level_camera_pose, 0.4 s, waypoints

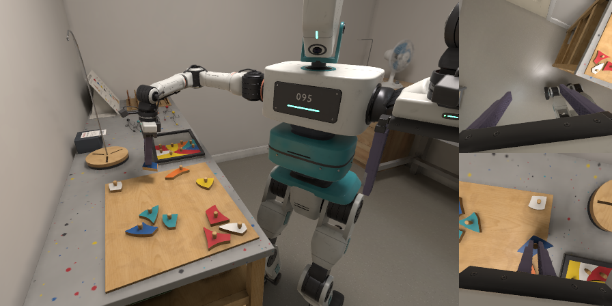R -328 476 872, -14 99 -6, -39 0 92, 12. L 296 263 328, 0 100 0, -78 0 63, 128. Base. Camera 573, -1 46 89, 100 2 0
R418619468486599494461500592012 L574566332500600500422500563128 B500500500

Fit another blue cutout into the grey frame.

R414616492491599488420500560000
